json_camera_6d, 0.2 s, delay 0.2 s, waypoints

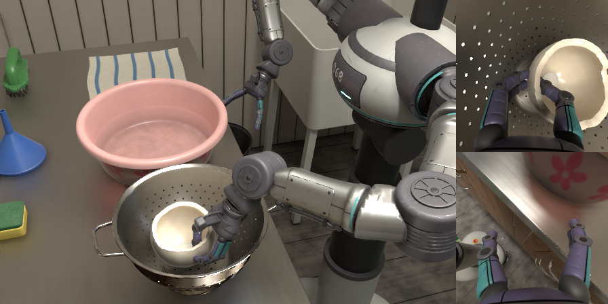R 27 -84 1122, -52 86 -4, -85 -50 18, 83, tips 0 -50 96, 8 49 97, -8 49 97. L -45 156 746, -53 73 44, -54 -68 49, 3, tips 0 7 95, 8 -7 96, -8 -8 96. Camera 665, 1 -78 -63
{"right": {"position": [0.027, -0.084, 1.122], "rotation": [-0.129, -0.125, -0.984, -0.847, -0.502, 0.175], "gripper": 0.083, "thumb": [0.000, -0.050, 0.096], "index": [0.008, 0.049, 0.097], "middle": [-0.008, 0.049, 0.097]}, "left": {"position": [-0.045, 0.156, 0.746], "rotation": [-0.656, -0.018, -0.755, -0.543, -0.684, 0.488], "gripper": 0.003, "thumb": [0.000, 0.007, 0.095], "index": [0.008, -0.007, 0.096], "middle": [-0.008, -0.008, 0.096]}}

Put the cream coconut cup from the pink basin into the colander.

{"right": {"position": [0.026, -0.084, 1.122], "rotation": [-0.129, -0.125, -0.984, -0.847, -0.502, 0.175], "gripper": 0.083, "thumb": [0.000, -0.050, 0.096], "index": [0.008, 0.049, 0.097], "middle": [-0.008, 0.049, 0.097]}, "left": {"position": [-0.045, 0.157, 0.747], "rotation": [-0.658, -0.014, -0.753, -0.543, -0.684, 0.487], "gripper": 0.000, "thumb": [0.000, -0.017, 0.078], "index": [0.008, 0.013, 0.084], "middle": [-0.008, 0.016, 0.081]}}
